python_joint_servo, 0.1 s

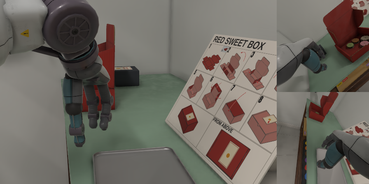R joints 39 51 -28 92 83 -67 -47, 661 -350 97, 0 2 -100, 49 87 2, 64, tips 22 16 153, 30 100 155, 6 100 154. L joints 19 40 5 112 45 -68 -1, 649 409 173, 16 -3 -99, -96 22 -17, 24, tips 21 -36 153, 30 -80 154, 5 -80 154. Torso joints 539. Base. Camera 616 -917 318, 25 94 -25, 97 -25 0
right.servo_j([0.688, 0.895, -0.481, 1.599, 1.446, -1.172, -0.823])
right.gripper.move(0.064)
right.move_thumb(0.022, 0.016, 0.153)
right.move_index(0.030, 0.100, 0.155)
right.move_middle(0.006, 0.100, 0.154)
left.servo_j([0.329, 0.701, 0.079, 1.955, 0.781, -1.187, -0.015])
left.gripper.move(0.024)
left.move_thumb(0.021, -0.036, 0.153)
left.move_index(0.030, -0.080, 0.154)
left.move_middle(0.005, -0.080, 0.154)
torso.move(0.539)
base.move(0.000, 0.000, 0.000)

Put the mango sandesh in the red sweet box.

right.servo_j([0.691, 0.914, -0.449, 1.508, 1.489, -1.176, -0.902])
right.move_thumb(0.021, 0.015, 0.153)
right.move_index(0.030, 0.100, 0.154)
left.servo_j([0.329, 0.701, 0.078, 1.955, 0.780, -1.188, -0.015])
left.move_index(0.030, -0.079, 0.154)
